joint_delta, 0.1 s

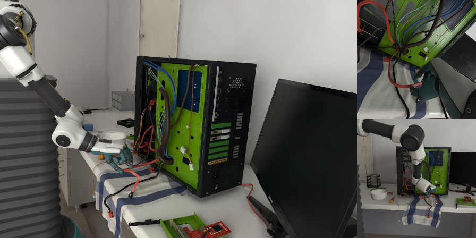R joints -52 75 94 113 30 -27, 292 -600 819, 43 -11 -89, 85 -28 45, 9, tips 15 30 124, 16 64 125, 7 43 74, -10 40 66, -22 39 59. Torso joints 404. Camera -17 -1414 1188, 52 83 -21, 85 -52 6

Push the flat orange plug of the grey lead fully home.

R433540535551618544501t500499500i500501500m500500500r500500499l500501499
